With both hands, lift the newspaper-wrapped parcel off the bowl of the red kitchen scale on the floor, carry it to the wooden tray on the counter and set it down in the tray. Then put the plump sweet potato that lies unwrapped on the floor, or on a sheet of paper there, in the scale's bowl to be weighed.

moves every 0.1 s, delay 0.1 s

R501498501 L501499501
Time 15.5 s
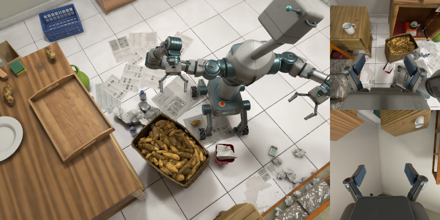C566 R509730378501541409600496499096e482776457 L656750364429556458449500586096e747774408

hold
R502499500500500499500
R502500499500501498500
R503501496500502496500
R504503494501503494500
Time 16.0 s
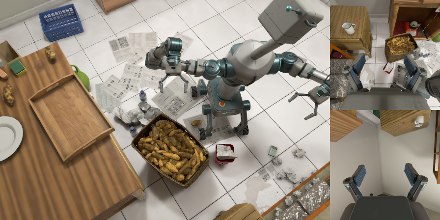C566 R509730377501541409600494498096e482776457 L656750364429556458449500586096e747774408

R505504493501504492500
R505505491501504490500
R506507489501505489500
R507508487502506487500
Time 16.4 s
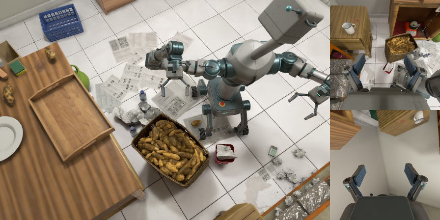C566 R511733373501543410598481492096e482776456 L656750364429556458449500586096e747774408

R508509486502507485500
R509511485502507484500
R509514484502508483500e499503487
R510515483502509481500
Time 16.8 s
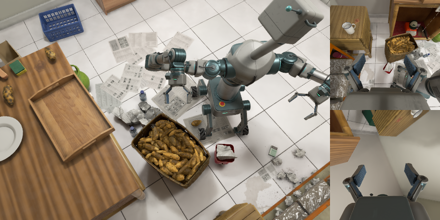C566 R515738366502546411590460481096e482775453 L656750364429556458449500586096e747774408

R512516482503510480500
R513518482503510479500
R514521482503511478500
R514522482503512476500
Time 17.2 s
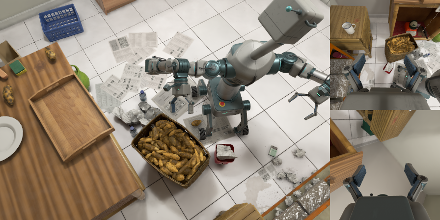C566 R520748356503550413566434464096e482777446 L656750364429556458449500586096e747774408

R516525481504513475500
R517527481505514474500e500505483
R518529481505514473500
R518530482505515472500
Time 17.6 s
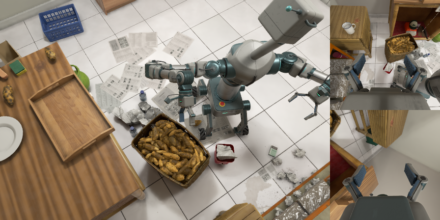C566 R527758348506554416533420450096e482778442 L656750364429556458449500586096e747774408

R519533483506515472500
R520535484507516471500
R521537485508517470500
R522539487509518470500
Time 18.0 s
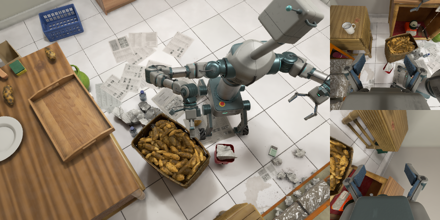C566 R535774340511559420484422440096e482781436 L656750364429556458449500586096e747774408

R523541489510518470500e504519479
R524543490510519470500e504522481
R524544492511520470500e504522482
R524543496512520470500e504523485
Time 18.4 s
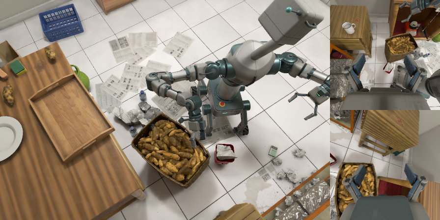C566 R545793335518565426437449441096e484788429 L656750364429556458449499586096e747774408

R524544499513520470500
R525545501514521471500 L501499501
R525543503514522472500
R525542506515522472500
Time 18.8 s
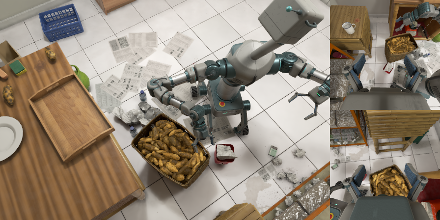C566 R556813334526570433409495459096e486797424 L656750364429556458449499586096e747774408

R525541509515522473500
R524540511516522474500
R523539513517522474500
R523537514517521475500
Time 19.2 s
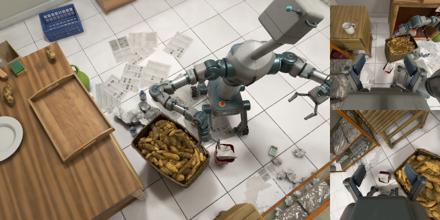C566 R566832338534573441408539495096e488807421 L656750364429556458449500586096e747774408

R523535516517521477500e508525500
R522533517517521479500e508523501
R521531518517521480500e508523503
R520529518517520480500e508523505
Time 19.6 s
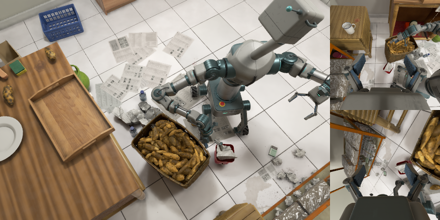C566 R576848345541575449430563535096e491818422 L656750364429556458449500586096e747774408

R519527518516519481500e508522506
R517525518516518483500e508521506
R516522519516517485500e508519507
R515519518515516486500e508517507
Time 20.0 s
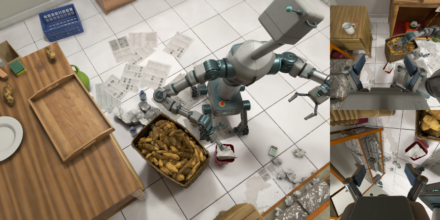C566 R583861352548575455463564567096e494826425 L656750364429556458449499586096e747774408

R514517517513515487500e507516508
R512515516512513489500e506515507
R511513514512512490500e506513506
R510510514511511491500e506511506
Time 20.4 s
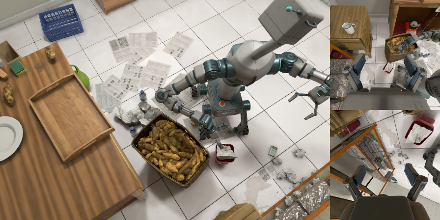C566 R589869359553575459490553584096e496833429 L656750364429556458449499586096e747774408

R508508512509509493500e505509506
R507507510507507494500e505508504
R506506508506506495500e504506503
R504504507505505497500e503505502
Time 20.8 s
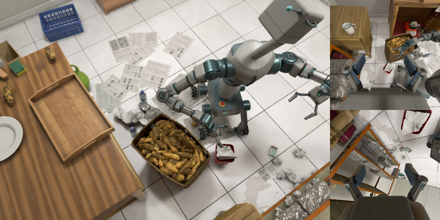C566 R592873364555574462507541591096e498836432 L656750364429556458449499586096e747774408

R503501505503503498500e502504501
hold
hold
hold
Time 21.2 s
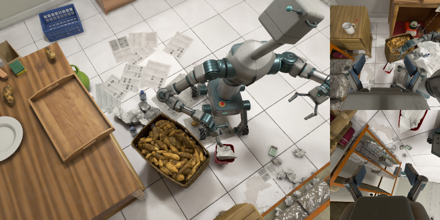C566 R593874365556574463512537592096e499838433 L656750364429556458449499586096e747774408

hold
R500499501
hold
R500498502
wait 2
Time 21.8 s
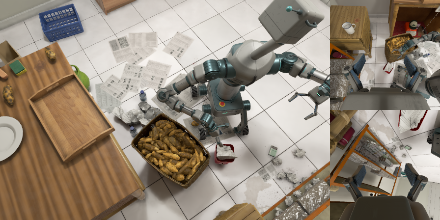C566 R593874366556574463511537592096e499837433 L656750364429556458449500586096e747774408

hold
R501501502 L499509502
R501504503 L498522503499501499500
R501508504 L498536504499501498500
R501510505 L497545505499501497500
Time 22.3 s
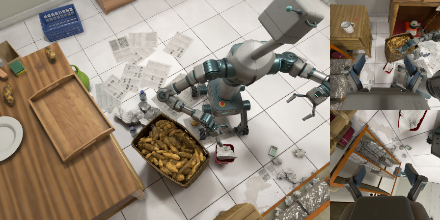C566 R594875366556574463511537592096e499838434 L655755365429557458450500586096e748777409

R502511506 L496550506499501497500
R502512506500501500500 L496551506499502497500
R502512506 L497552506499502496500
R501512507 L497551506499502496500e508522512
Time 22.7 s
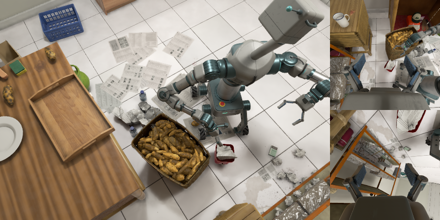C566 R594881368556574463512537592096e500840437 L653776367430559459452504587096e753788413

R501512507 L496551506499501497500
R502511506 L496551506499501497500
R502512506 L496552506499502497500
R501512506 L496551506499502496500
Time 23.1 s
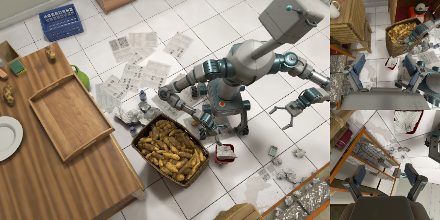C566 R595886371556574463512537592096e501842440 L651799369433562459454508588096e755797418

R501512506 L496551506499501496500
R501512506 L496551506498501497500e500522509
R502512506 L496551506498501497500e499522509
R502512506 L496552506499502496500e497524508
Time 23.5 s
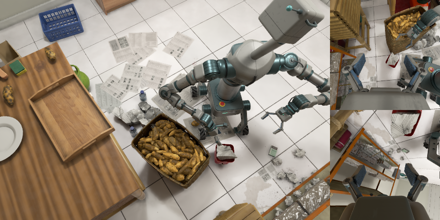C566 R595892373556574463512537592096e502844443 L649822372435564460456511589096e756808422

R501511506 L496551506499502496500e495525508
R501511506 L496551506499501497500e495525508
R502512506 L495552506499501497500e494525508
R502512506 L496552506499501497500e493525508
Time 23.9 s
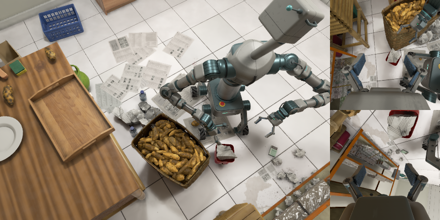C566 R596899376556574463512537592096e504846446 L647848374437567460460515590096e754821427

R501511506 L496551506499501496500e492524508
R501512507 L496552507499502496500e491524508
R501512506 L496550506498502497500e490523508
R502513506 L496552507498501497500e489524508
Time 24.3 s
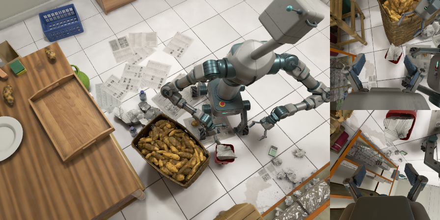C566 R596904378556574463512537592096e505847448 L645868376439569461462518591096e751829430

R502511506 L496550506499501497500e488522507
R501511506 L496551506499501496500e486522507
R501512506 L496550505499501496500e485521507
R502512506 L496550506499501497500e484521506
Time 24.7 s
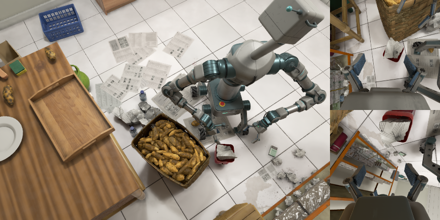C566 R597910380556574463512537592096e507849450 L643891379442571461465522591096e746839433

R502512506 L496550506498501497500e484521506
R501511506 L496548506498502497500e482523509
R501508505 L497537504e483521512
R501506504 L498526503499500498500e486517512
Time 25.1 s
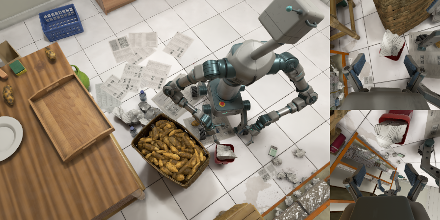C566 R598916383556574463512537592096e509851452 L641914381444573461469525592096e739848437

L499513502e491510507
Le497503502
L500498500500500500500
hold
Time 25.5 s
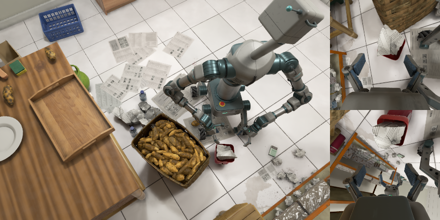C566 R598917384556574463512537592096e509851453 L640921382445574460469526591096e735853440

hold
hold
hold
R500498500
L500497500
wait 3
